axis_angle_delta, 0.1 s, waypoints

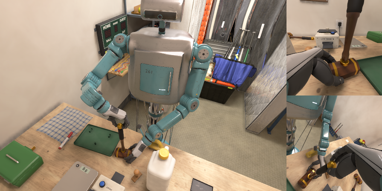R 440 -110 1197, 0 0 -100, -17 98 0, 21, tips 15 28 124, 24 64 125, 5 64 125. L 442 -83 933, 2 -67 -74, -100 -3 0, 49, tips 15 -13 125, 21 -77 125, 4 -78 126. Base. Camera 910 142 1829, -74 -20 -64, -27 96 1

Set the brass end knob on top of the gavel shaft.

right position: 0.0 0.0 -0.4; gripper: 0.5; thumb: 0.1 1.8 -0.5; index: -0.1 -0.9 -0.3; middle: 0.0 -0.8 -0.3
left position: 0.0 0.0 -0.2; rotation: 0.86 0.50 0.08 0.2; gripper: 3.5; thumb: 0.1 -3.6 -0.9; index: -0.1 2.3 -0.5; middle: 0.0 1.4 -0.3
base: 0.1 0.0 0.0
